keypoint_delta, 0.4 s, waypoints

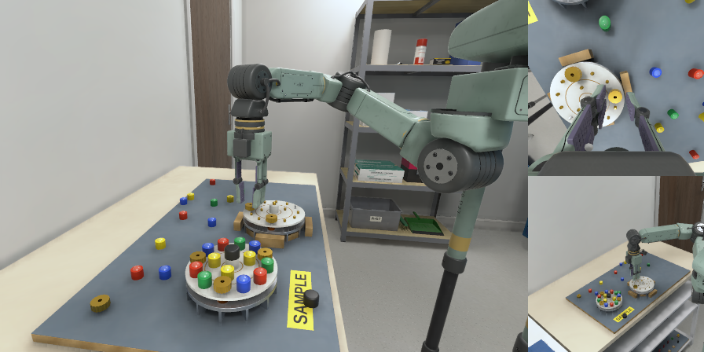R -28 224 591, 0 100 0, -92 0 39, 33. Base. Camera 315, 1 28 96, 100 -2 0

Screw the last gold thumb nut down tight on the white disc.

R463480450503501528496501471 B500500500
